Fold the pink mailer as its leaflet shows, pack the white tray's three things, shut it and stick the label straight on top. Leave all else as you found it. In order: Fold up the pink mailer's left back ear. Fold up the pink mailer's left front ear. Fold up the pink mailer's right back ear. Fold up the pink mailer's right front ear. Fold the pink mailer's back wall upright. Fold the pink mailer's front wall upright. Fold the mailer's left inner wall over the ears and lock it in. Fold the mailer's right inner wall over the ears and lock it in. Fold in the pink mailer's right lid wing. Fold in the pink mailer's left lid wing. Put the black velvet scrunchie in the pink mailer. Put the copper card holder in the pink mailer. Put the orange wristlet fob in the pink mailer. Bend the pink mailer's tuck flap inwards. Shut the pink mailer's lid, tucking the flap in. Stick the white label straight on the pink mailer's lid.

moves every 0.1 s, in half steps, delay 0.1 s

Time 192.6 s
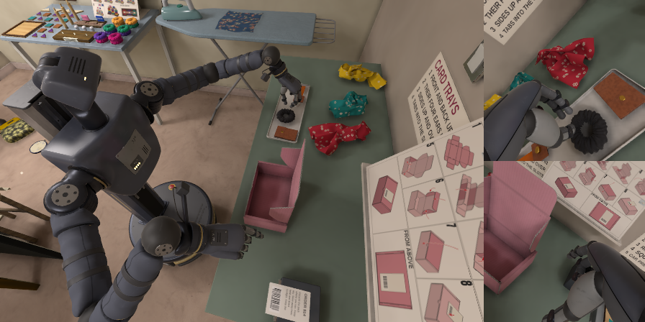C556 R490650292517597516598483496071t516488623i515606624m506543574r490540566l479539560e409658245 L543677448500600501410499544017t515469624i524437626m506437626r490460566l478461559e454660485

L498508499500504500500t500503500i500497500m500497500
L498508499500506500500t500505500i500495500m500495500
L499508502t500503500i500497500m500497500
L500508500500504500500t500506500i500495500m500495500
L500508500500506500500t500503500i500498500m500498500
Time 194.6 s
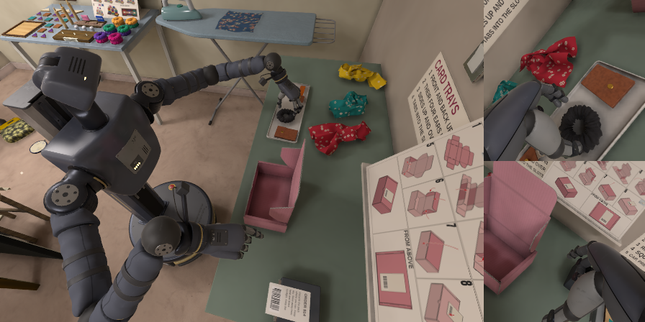C556 R490650292517597516598483496071t516488623i515606624m506543574r490540566l479539560e409658245 L543686448500600500420500560070t515495625i524411626m507411625r490460566l478461559e453663485

L498506499500506500500
L500508500t500505500i500495500m500495500
L499508502500504500500t500505500i500496500m500495500
L499508502500506500500t500505500i500495500m500495500
L500508500t500505500i500496500m500496500
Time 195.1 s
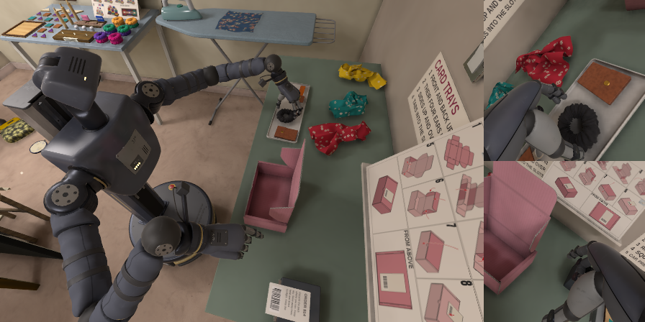C556 R490650292517597516598483496071t516488623i515606624m506543574r490540566l479539560e409658245 L542689448500600500422500563086t515504625i524403626m507403625r490460566l478461559e453663485

L498508499500504500500t500504500i500496500m500496500
L498510499500504500500t500503500i500496500m500496500
L500514500500504500500
L500518500t500502500
L500520500
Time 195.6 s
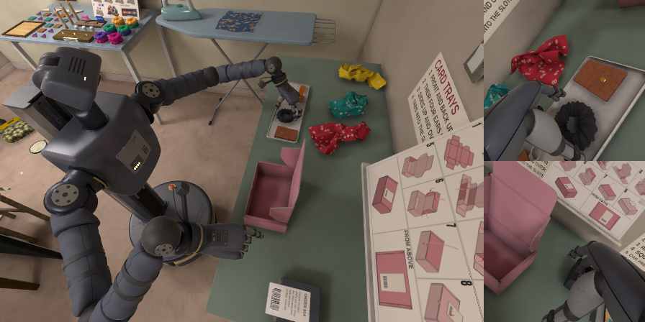C556 R490650292517597516598483496071t516488623i515606624m506543574r490540566l479539560e409658245 L542692448500600500425500566096t515509624i524398625m507397625r490460566l478461559e453664485

L500520500
hold
L500504500
hold
Lt500497501m499500500
Lt500491502i500502500m499503500r500500499l500500499
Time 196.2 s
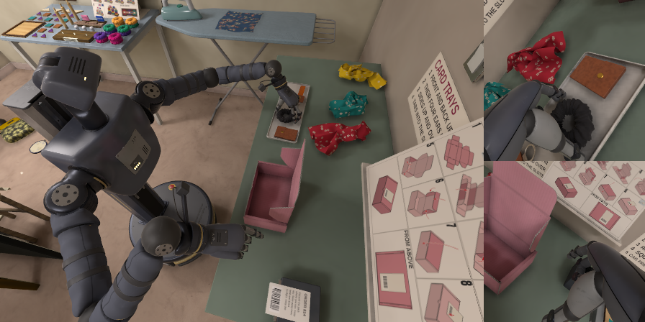C556 R490650292517597516598483496071t516488623i515606624m506543574r490540566l479539560e409658245 L542695448500600500425500566096t515510624i524398626m507397625r490460566l478461559e452666485

Lt500497501i500499500m500501500r499500500l501500500
Lt500493501i500501500m500504500r500500499l501500499
Lt500488502i500504501m500507501r500500497l500500497
Lt501484502i499506501m500508500l500500497
Lt501486501i499505501m500506500r500500497
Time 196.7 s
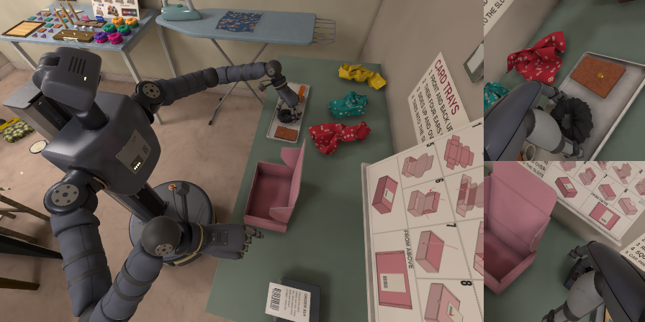C556 R490650292517597516598483496071t516488623i515606624m506543574r490540566l479539560e409658245 L542695448500600500425500566080t515499626i524404627m506403626r490460564l479461557e452666485

Lm500504500r500500497l501499498
Lt500491500i500502500m500504500l501499498
Lt500491500i500503500r500500497l501499498
Lr500499497l500500498
Li500502499l500500498
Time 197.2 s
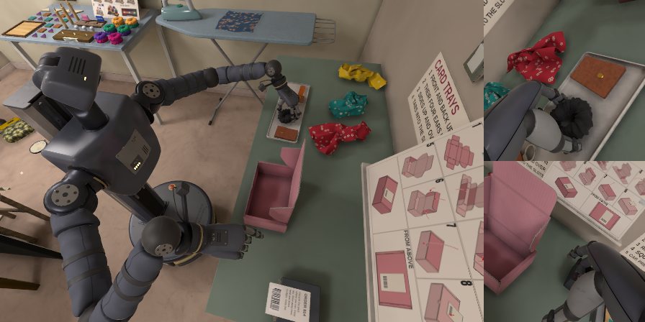C556 R490650292517597516598483496071t516488623i515606624m506543574r490540566l479539560e409658245 L542695448500600500425500566069t515492627i523409628m506408626r490460560l479459554e452666485

Li500501499m500503500r500499498l500500498
Li500501499r500499498l500499498
Li500501499
Li500501499r499499499
Li500501499r499499499
Li500501499
Li500501499r500499499
Li500501499
Li500501499
Li500500499
Li500500499
Li500500499
Li501501499
Li501501499
Li500500499
Li500500499
Li500500499
Li500500499
Li500500499
Li500500499
Li500501499
Li500501499
Li500500499
Li500500499
Li500500499
Li500500499
Li500500499
Li500500499
Li500500499
Li500500499
Li500500499
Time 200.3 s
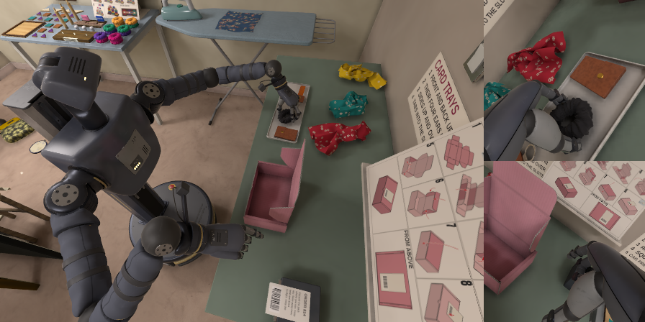C556 R490650292517597516598483496071t516488623i515606624m506543574r490540566l479539560e409658245 L542695448500600500425500566068t515492627i523410628m506409626r490457556l478459551e452666485

Li500500499
Li501500499
Li501500499
Li500500499
Li500500499
Li500500499
Li500500499
Li500500499
Li500500499
Li500500499
Li500500499
Li500500499
Li500500499
Li500500499
Li500500499
Li500500499
Li500500499
Li500500499
Li500500499
Li500500499
Li501500499
Li501500499
Li500500499
Li500500499
Li500500499
Li500500499
Li500500499
Li500500499
Li500500499
L500490500i500500499
L500476500i500500499
L495460491i500500499
L489450480500498500500i500500499
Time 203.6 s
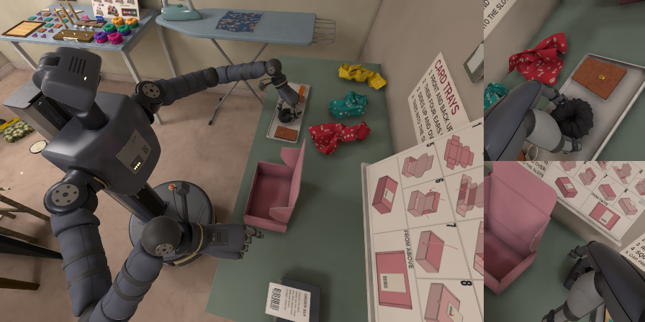C556 R490650292517597516598483496071t516488623i515606624m506543574r490540566l479539560e409658245 L542693448500600500425500566068t515492627i523410628m506409626r490457556l478459551e453665485

L483440467500492500500i500500499
L478438454500490500500i500500499
L470446440500488500500i500500499
L465458427500484500500i500500499
L459474416500482500500i500500499
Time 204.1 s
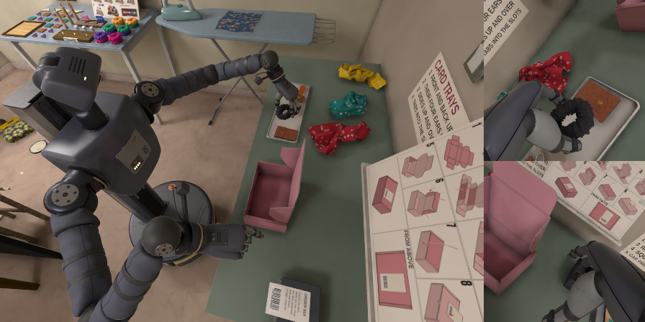C556 R490650292517597516598483496071t516488623i515606624m506543574r490540566l479539560e409658245 L537678438500600500420500560068t515492627i523410628m506409626r490457556l478459551e454662485

L455486408500482500500i500500499
L456492406499482502500i500500499e522502477
L455494408499480502500i500500499
L454496407499480502500i500500499
L454496406500480500500i500500499
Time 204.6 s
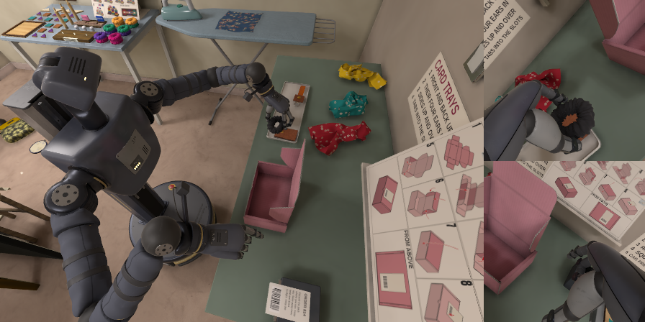C556 R490650292517597516598483496071t516488623i515606624m506543574r490540566l479539560e409658245 L526674413500600500411500545068t515492627i523410628m506409626r490457556l478459551e460662479

L454494406500482500500i500500499
L454494406499482502500i500500499
L459496405499482502500i500500499
L461496404500486500500i500500499
L464498403500492500500i500500499e537478425
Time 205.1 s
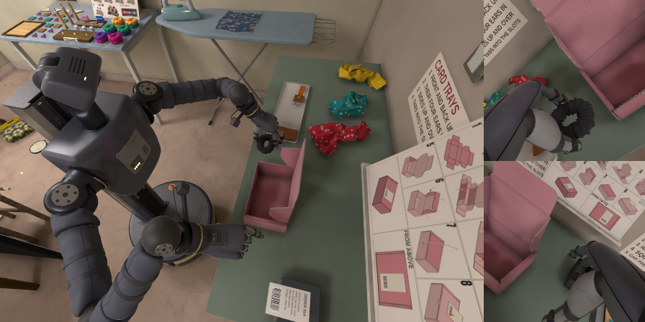C556 R490650292517597516598483496071t516488623i515606624m506543574r490540566l479539560e409658245 L514672387500600500404500528068t515492627i523410628m506409626r490457556l478459551e471664461

L469498401500496500500i500500499e534462427
L479498403i500500499e530458428
L492502404i500500499e523470423
L505504409i500500499
L514504413i500500499
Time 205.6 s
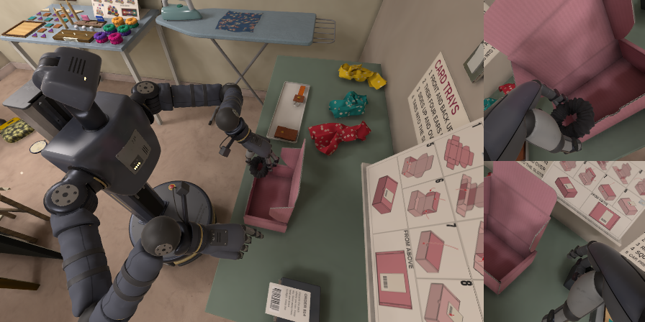C556 R490650292517597516598483496071t516488623i515606624m506543574r490540566l479539560e409658245 L507672360500600500403500524068t515492627i523410628m506409626r490457556l478459551e480656440

L520502415i500500499
L523502418i500500499
L523512423i500500499
L521524428i500500499
L513544451i500500499
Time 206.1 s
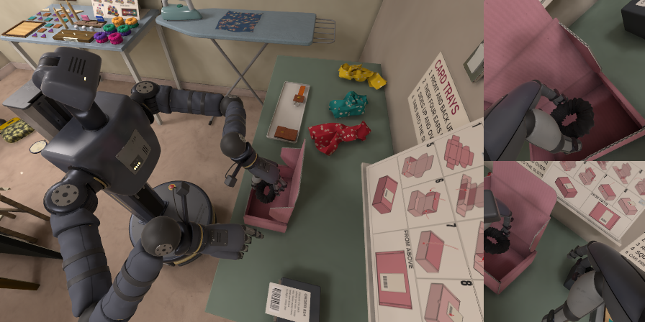C556 R490650292517597516598483496071t516488623i515606624m506543574r490540566l479539560e409658245 L512674337499600500403499524068t515492627i523410628m506409626r490457556l478459551e481654418

L506566481i500500499
L503572499i500500499
L501566503i500500499e495532511
L500552500i500500499e497520507
L500538500i500500499
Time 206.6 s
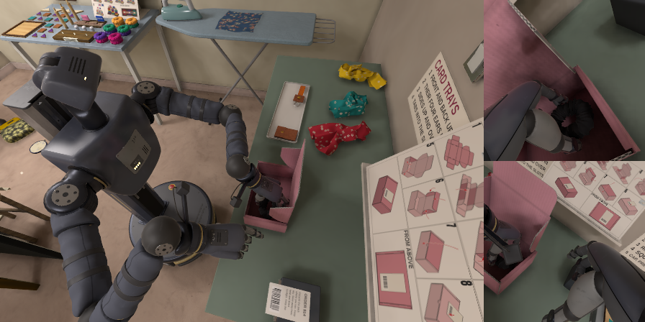C556 R490650292517597516598483496071t516488623i515606624m506543574r490540566l479539560e409658245 L514690330500600500403500524068t515492627i523410628m506409626r490457556l478459551e480662414

L499522502i500500499
Li500500499
Li500500499
L500500500i500500499
Li500500499
Li500500499
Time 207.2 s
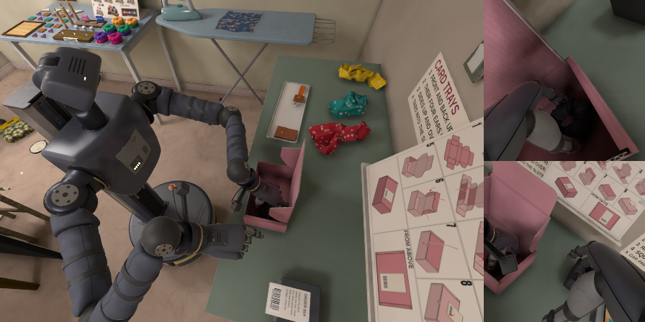C556 R490650292517597516598483496071t516488623i515606624m506543574r490540566l479539560e409658245 L514695330500600500403500524068t515492627i523410628m506409626r490457556l478459551e479664415

Li500500499
Li500500499
Li500500499
Li500500499
Li501500499
Li501500499
Li500500499
Li500500499
Li500500499
Li500500499
Li500500499
Li500500499
Li500500499
Li500500499
Li500500499
Li500500499
Li500500499
Li500500499
Li500500499
Li500500499
L500492500i500500499
L500454500i500500499
L499414502i500500499
L494400515i500500499
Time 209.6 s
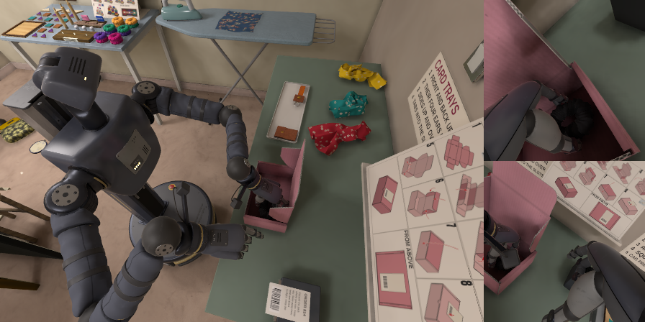C556 R491650292517597516598483496071t516488623i515606624m506543574r490540566l479539560e409658245 L515689330500600500403500524068t515492627i523410628m506409626r490457556l478459551e480662415

L488412534i500500499
L481448563i500500499e508480553
L474482591i500500499e505500582
L470498604i500500499e498514599
L472502605i500500499
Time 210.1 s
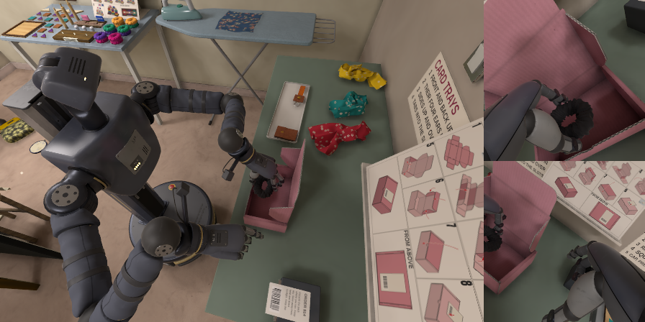C556 R490650292517597516598483496071t516488623i515606624m506543574r490540566l479539560e409658245 L509673346500600500403500524068t515492627i523410628m506409626r490457556l478459551e482655425

L483502605i500500499
L500502606i500500499
L515504606502494501500i500500499
L527504602502488501500i500500499
L532504586499478502500i500500499
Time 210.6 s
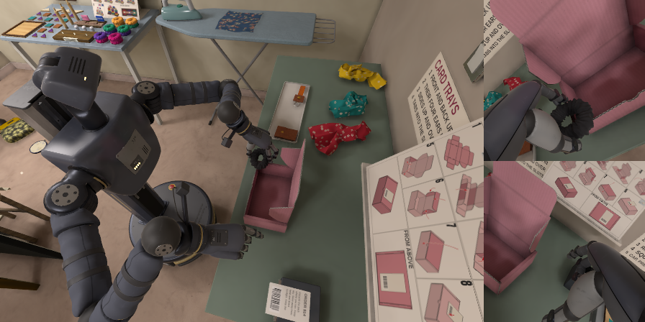C556 R490650292517597516598483496071t516488623i515606624m506543574r490540566l479539560e409658245 L509674375501600500402500521068t515492627i523410628m506409626r490457556l478459551e477659451

L532508569499468502500i500500499e483494541
L533510552502462501500i500500499
L531508541503462499500i500500499
L527508535500464500500i500500499e500496500
L527510535500462500500i500500499e500484504
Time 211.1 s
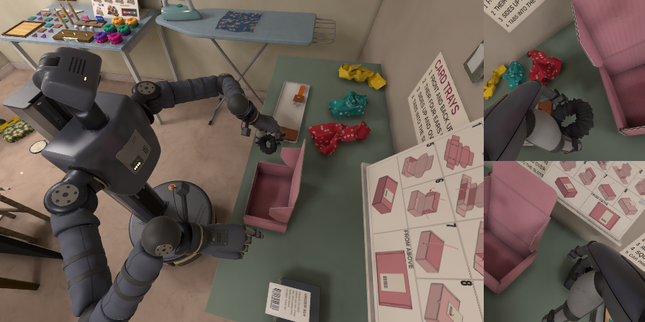C556 R490650292517597516598483496071t516488623i515606624m506543574r490540566l479539560e409658245 L517676392500600500400500490068t515492627i523410628m506409626r490457556l478459551e473658461

L527510535500462500500i500500499e502472505
L527508535500464500500i500500499e501470507
L526508537502464501500i500500499e502468505
L527508535502462501500i500500499e503462503
L527508535501462498500i500500499e501466503
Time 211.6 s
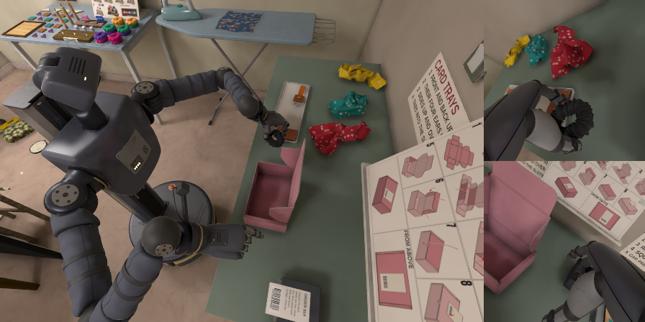C556 R490650292517597516598483496071t516488623i515606624m506543574r490540566l479539560e409658245 L524679402499600500410499456068t515492627i523410628m506409626r490457556l478459551e473652463

L527508535501464498500i500500499e503472497
L525510534500464500500i500500499e505474493
L527508535500462500500i500500499e505476493
Re498494499 L527506535500464500500i500500499e504468491
L525510534500464500500i500500499e505470489
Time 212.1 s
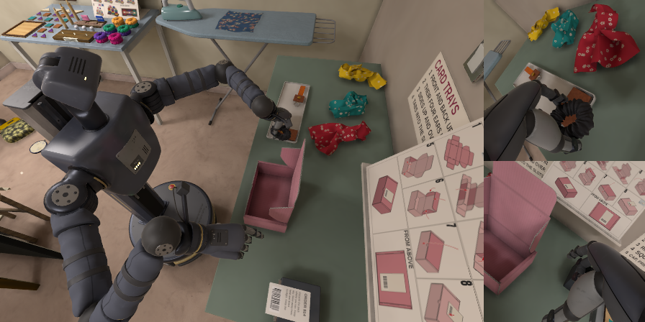C556 R491650292517597516598483496071t516488623i515606624m506543574r490540566l479539560e409658245 L532681411500600500431500427068t515492627i523410628m506409626r490457556l478459551e474643462

L527508535500462500500i500500499e507470483
L529508536500462500500i500500499e508480481
L527508535500464500500i500500499e508486480
L524508531500466500500i500500499e505484483
L516504519501480498500i500500499e506488485
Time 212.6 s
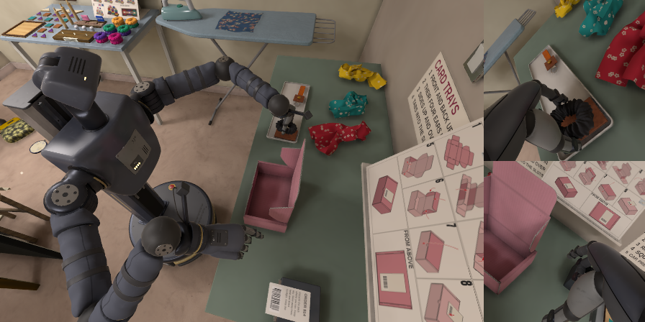C556 R490650292517597516598483496071t516488623i515606624m506543574r490540566l479539560e409658245 L539683421500600500461500408068t515492627i523410628m506409626r490457556l478459551e475637458

Li500500499
Li500500499
L497500501500500500500i500500499
Li500500499
Li500500499
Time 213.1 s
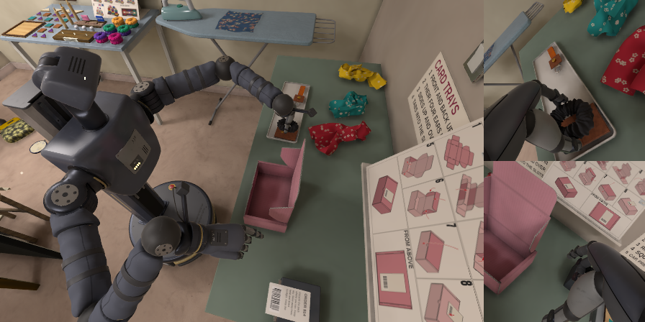C556 R490650292517597516598483496071t516488623i515606624m506543574r490540566l479539560e409658245 L540684423500600500466500406068t515492627i523410628m506409626r490457556l478459551e476635457

Li500500499
Li500500499
Li500500499
Li500500499
Li500500499
Li500500499
Li500500499
Li500500499
Li500500499
Li500500499
Li500500499
Li500500499
Li500500499
Li500500499
Li500500499
Li500500499
Li500500499
Li500500499
Li500500499
Li500500499
Li500500499
Li500500499
Li500500499
Li500500499
Li500500499
Li500500499
Li500500499
Li500500499
Li500500499
Li500500499
Li500500499
Li500500499
Li500500499
Li500500499
Li500500499
Li500500499
Li500500499
Li500500499
Li500500499
Li500500499
Li500500499
Li500500499
Li500500499
Li500500499
Li500500499
Li500500499
Li500500499
Li500500499
Li500500499
Li500500499
Li500500499
Li500500499
Li500500499
Li500500499
Li500500499
Li500500499
Li500500499
Li500500499
Li500500499
Li500500499
Li500500499
Li500500499
Li500500499
Li500500499
Li500500499
Li500500499
Li500500499
Li500500499
Li500500499
Li500500499
Li500500499
Li500500499
Li500500499
Li500500499
Li500500499
Li500500499
Li500500499
Li500500499
Li500500499
Li500500499
Li500500499
Li500500499
Li500500499
Li500500499
Li500500499
Li500500499
Li500500499
Li500500499
Li500500499
Li500500499
Li500500499
Li500500499
Li500500499
Li500500499
Li500500499
Li500500499
Li500500499
Li500500499
Li500500499
Li500500499
Li500500499
Li500500499
L499498497i500500499
L489488485500512500500i500500499
L475474466500526500500i500500499e494480508
L466466456500534500500i500500499e492466510
L463466453500536500500i500500499e489464511
L464474455500536500500i500500499
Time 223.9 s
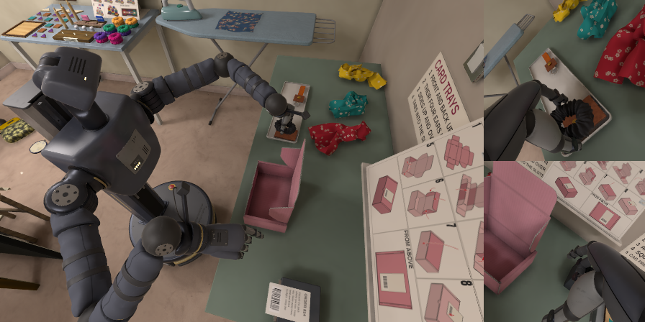C556 R490650292517597516598483496071t516488623i515606624m506543574r490540566l479539560e409658245 L536679416500600500451500413068t515492627i523410628m506409626r490457556l478459551e475631458

L466480456500536500500i500500499
L466486456499536502500i500500499
L466490456499534502500i500500499
L467492454500534500500i500500499
L467494454500536500500i500500499
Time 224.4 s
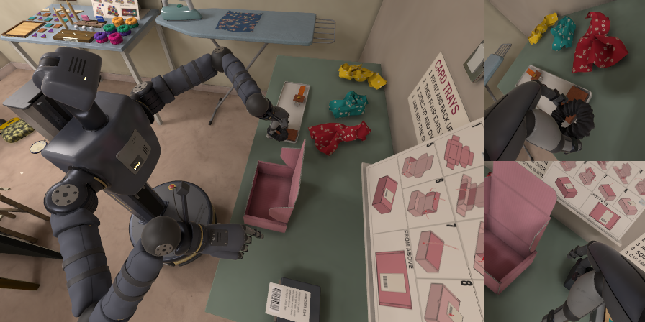C556 R490650292517597516598483496071t516488623i515606624m506543574r490540566l479539560e409658245 L526674404500600500425500434068t515492627i523410628m506409626r490457556l478459551e473628460

L464496455500536500500i500500499
L464496455500536500500i500500499e498490499
L465494453499536502500i500500499
L466494451499534502500i500500499
L464494440500532500500i500500499
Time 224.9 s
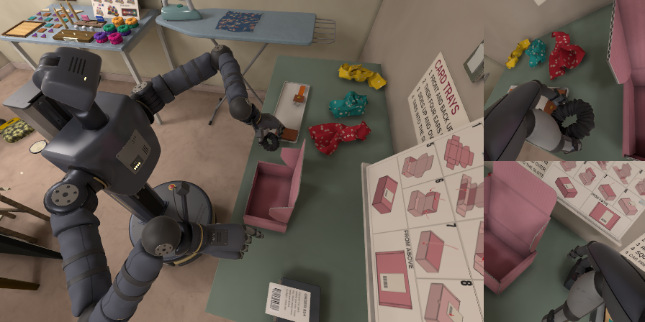C556 R490650292517597516598483496071t516488623i515606624m506543574r490540566l479539560e409658245 L517673391500600501407500463068t515492627i523410628m506409626r490457556l478459551e473626460

L461496426500532500500i500500499
L463496411500522500500i500500499e520490441
L470498404498510499500i500500499e522486420
L481500404i500500499e520490413
L493502406i500500499e516494407
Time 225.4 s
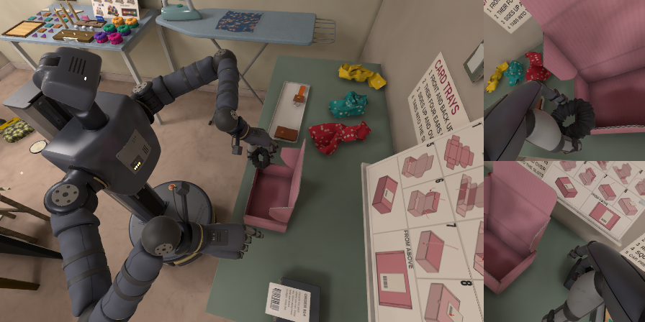C556 R490650292517597516598483496071t516488623i515606624m506543574r490540566l479539560e409658245 L508672370500600500401500486068t515492627i523410628m506409626r490457556l478459551e477624447

L506504412499500502500i500500499
L515504415i500500499
L521504418i500500499
L523504418i500500499
L522514425i500500499
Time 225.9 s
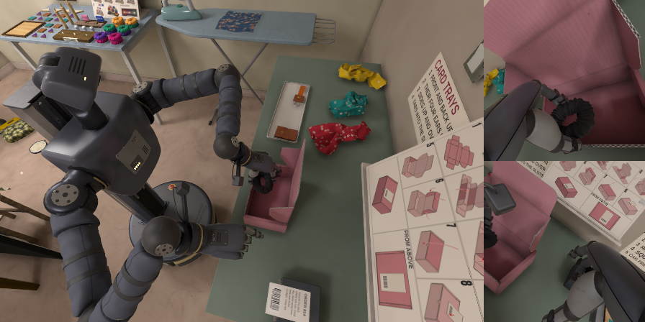C556 R490650292517597516598483496071t516488623i515606624m506543574r490540566l479539560e409658245 L510673345499600500401499486068t515492627i523410628m506409626r490457556l478459551e480624422

L519526432i500500499
L513548458i500500499
L505566483i500500499
L503570499i500500499
L499562502i500500499
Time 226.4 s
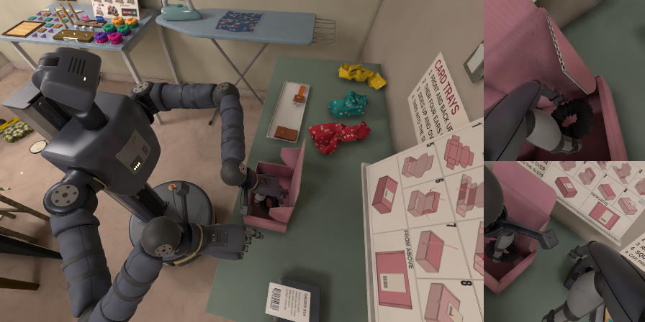C556 R490650292517597516598483496071t516488623i515606624m506543574r490540566l479539560e409658245 L514683330499600501401499486068t515492627i523410628m506409626r490457556l478459551e480631407

L499550502i500500499
L500536500i500500499
L500520500i500500499
Li500500499
Li500500499
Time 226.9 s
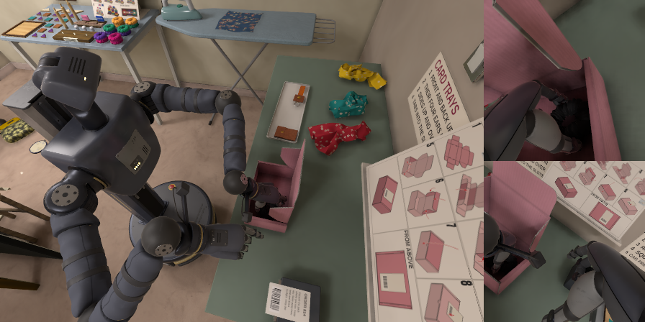C556 R490650292517597516598483496071t516488623i515606624m506543574r490540566l479539560e409658245 L514695330500600500401500486068t515492627i523410628m506409626r490457556l478459551e480638407

Li500500499
Li500500499
Li501500499
Li501500499
Li500500499
Li500500499
Li500500499
Lt500495500i500499499m500501500r500500501l500500501
Lt500503499i501496498m500497499r500501504l501501503
Lt500513499i501489498m500491500r500502508l501502507
Lt500514498i501488497m500490499r500501506l500501505
Lt501512498i500490497m500492500r500500503l500501503
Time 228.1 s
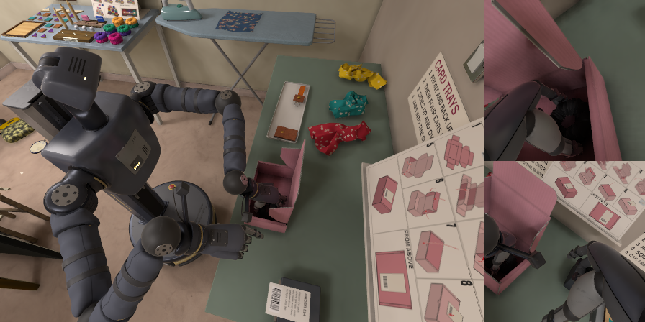C556 R490650292517597516598483496071t516488623i515606624m506543574r490540566l479539560e409658245 L514695330500600500401500486078t515499626i523406628m506405626r490459560l479460554e480638407

Lr500500502l500500502
Lt500504499i500494498m500496500r500500502
Ll500500502
Lr500501501
Lr500501501
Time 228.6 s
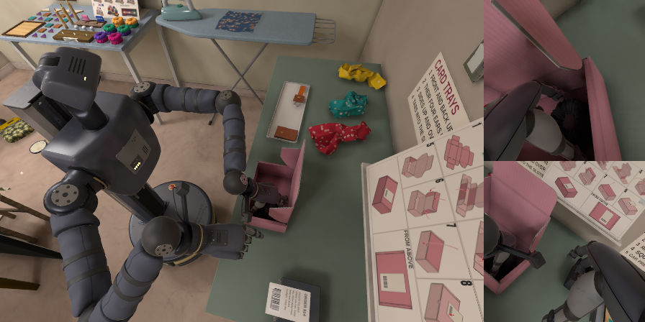C556 R490650292517597516598483496071t516488623i515606624m506543574r490540566l479539560e409658245 L514695330500600500401500486096t515511623i523398626m506395625r490459565l478460559e480638407

L500488500
L499468502l501500500
L499464502
hold
L500496500
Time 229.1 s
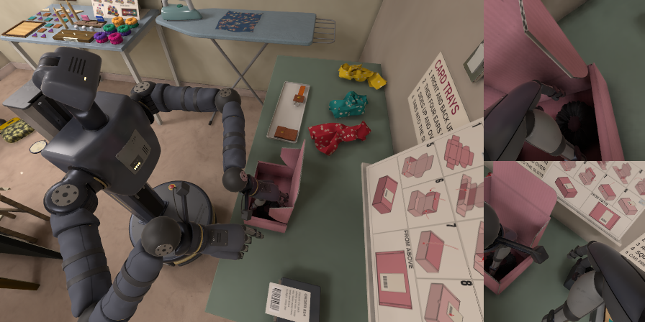C556 R490650292517597516598483496071t516488623i515606624m506543574r490540566l479539560e409658245 L514690331500600500401500486096t515512623i524397625m506395625r490460566l479461559e480636408

hold
hold
hold
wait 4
L500454500e496468498
L498412506
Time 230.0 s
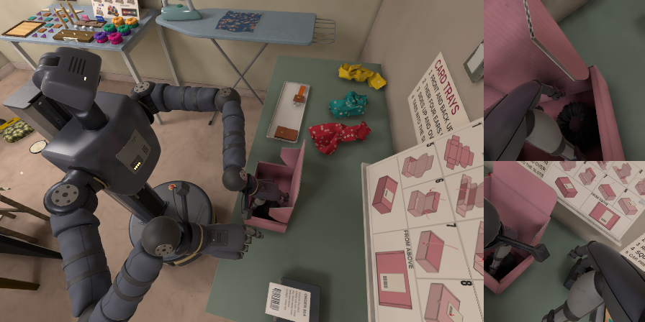C556 R490650292517597516598483496071t516488623i515606624m506543574r490540566l479539560e409658245 L514690331500600500401500486096t515512623i524397625m506395625r490460566l479461559e480636408

L488418534
L479450567
L477476592
L475492602e503490603
L476500605
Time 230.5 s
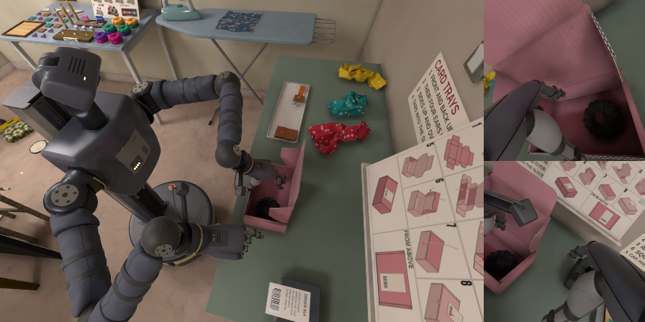C556 R490650292517597516598483496071t516488623i515606624m506543574r490540566l479539560e409658245 L510673343500600500401500486096t515512623i524397625m506395625r490460566l479461559e481627421

L483500605502500501500
L499502608
L517502606502498501500t500498501i500499500m500502500e478506601
L529504603502490501500t500496501i500501500m500503500e475506587
L537508595500480500500t500497501i500502500m500503500e476510568
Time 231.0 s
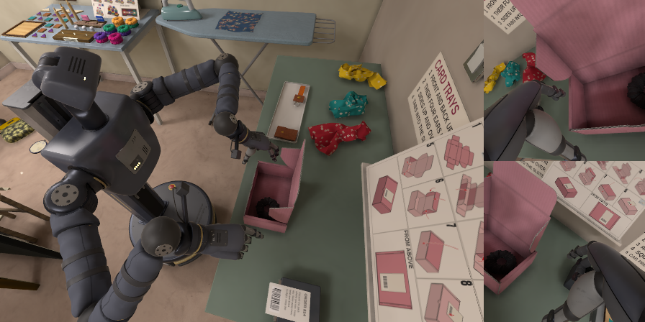C556 R490650292517597516598483496071t516488623i515606624m506543574r490540566l479539560e409658245 L508673372500600500401500485096t515511623i524397625m506395625r490460566l479461559e477627449

L539510579500470500500t500495501m500503500e484512545
L539512563500464500500t500491502i500504501m500505500r500500498l500500498e492506520
L537512552502462501500t500498500i500501500m500501500r500500501l500501500
L535512547502462501500t500496501i500504501m500503501r500500499l500500499
L535512547500464500500t500501499i500501499m500504500r500500501l500500501
